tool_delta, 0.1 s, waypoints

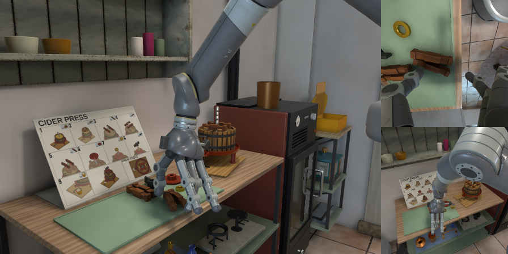R -42 337 751, -15 98 -15, 65 -1 -76, 101, tips 0 -63 176, 30 122 159, 0 61 178, -30 124 158. Camera 381, 0 20 98, 100 0 0

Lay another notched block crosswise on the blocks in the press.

R501496484500500500501t500500500i500504496m500500500r500501499
